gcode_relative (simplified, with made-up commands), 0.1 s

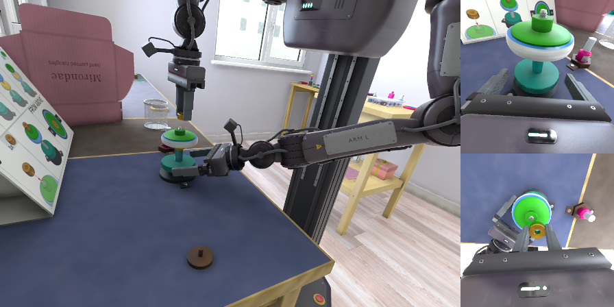R 428 -137 1012, 0 0 -100, -5 -100 0, 30. L 428 -110 885, 59 -74 -32, -78 -63 0, 110. Base. Camera 720 385 1173, -61 -68 -40, -77 62 12

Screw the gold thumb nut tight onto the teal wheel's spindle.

T1 G91 G1 X4.1 Y2.1 Z-3.8 A0.0 B0.0 C0.0 S23.8
T2 G91 G1 X4.5 Y-4.8 Z-1.3
